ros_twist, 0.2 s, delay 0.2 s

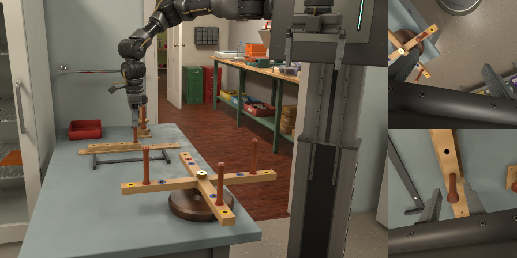R 181 -688 932, 0 0 -100, -71 -70 0, 39. L 317 0 1215, 0 0 -100, 0 100 0, 110. Base. Camera 1265 197 1300, -84 -48 -27, -50 87 1

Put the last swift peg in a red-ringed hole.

right_twist: {linear: {x: -0.003, y: -0.002, z: -0.022}, angular: {x: 0.00, y: 0.00, z: 0.00}}
right_gripper: {position: 0.039}
left_twist: {linear: {x: 0.000, y: 0.000, z: 0.000}, angular: {x: 0.00, y: 0.00, z: 0.00}}
left_gripper: {position: 0.110}
cmd_vel: {linear: {x: 0.000, y: 0.000}, angular: {z: 0.00}}
